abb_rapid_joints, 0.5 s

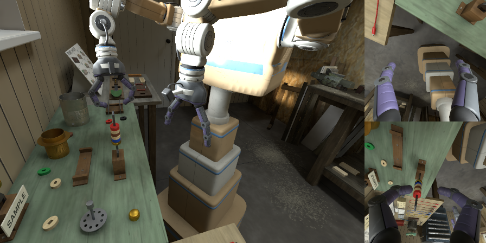R joints 106 19 -109 83 -60 18 -5, 469 -117 203, 8 27 -96, -96 28 0, 48, tips 0 -33 130, 0 32 130. L joints 106 10 -105 92 -77 14 -98, 392 118 189, 0 0 -100, 0 -100 0, 126, tips 0 75 146, 0 -74 147. Torso joints 550. Base. Camera 735 382 454, -68 -56 -48, -66 74 8
T_ROB_R: MoveAbsJ [105.9,18.7,-109.3,83.5,-60.2,17.6,-4.9], vmax, fine, tool0;
T_ROB_R: g_MoveTo 48.0;
T_ROB_R: Set_thumb [0.0,-32.8,130.3];
T_ROB_R: Set_index [0.0,31.8,130.3];
T_ROB_L: MoveAbsJ [105.7,9.6,-105.3,92.3,-76.7,14.2,-97.7], vmax, fine, tool0;
T_ROB_L: g_MoveTo 126.1;
T_ROB_L: Set_thumb [0.0,74.6,146.0];
T_ROB_L: Set_index [0.0,-74.1,146.5];
Set_torso [550.0];
Set_base [0.0,0.0,0.0];

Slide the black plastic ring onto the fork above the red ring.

T_ROB_R: MoveAbsJ [104.5,33.9,-118.4,101.4,-55.8,11.0,-17.3], vmax, fine, tool0;
T_ROB_R: g_MoveTo 48.4;
T_ROB_R: Set_thumb [0.0,-33.0,129.7];
T_ROB_R: Set_index [0.0,32.5,130.2];
T_ROB_L: MoveAbsJ [105.8,9.6,-105.3,92.3,-76.7,14.3,-97.6], vmax, fine, tool0;
